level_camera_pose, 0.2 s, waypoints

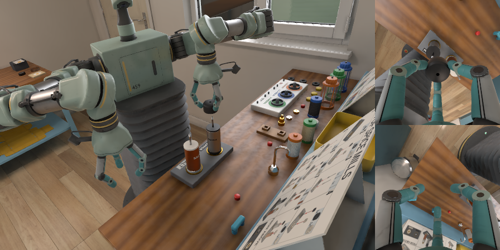R -218 445 463, 0 100 0, 53 0 85, 60, tips 0 -38 146, 33 19 146, -33 19 146. L 30 429 749, 1 100 -1, 48 -1 -88, 46, tips 0 32 146, 27 -15 146, -27 -16 146. Base. Camera 680, -6 56 82, 99 11 0
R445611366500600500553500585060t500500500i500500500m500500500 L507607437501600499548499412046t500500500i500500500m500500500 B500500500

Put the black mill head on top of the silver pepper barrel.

R445611366500600500553500585061 L504607441501600500548500412031t500490497i487507495m513508496
